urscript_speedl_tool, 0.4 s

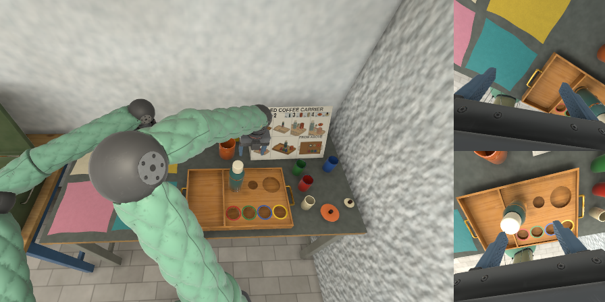R 125 769 538, 0 100 1, 100 0 6, 79. L -274 775 557, 0 100 0, 94 0 34, 110. Base. Camera 1902, 2 82 58, 100 -3 0

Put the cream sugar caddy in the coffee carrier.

speedl(in_tool([-0.032, 0.067, 0.033, 0.06, 0.05, -0.40]), a=5) # right
rq_move(72) # right
speedl(in_tool([0.000, 0.000, 0.000, 0.00, 0.00, 0.00]), a=5) # left
rq_move(0) # left
set_base([0.000, 0.000, 0.000])
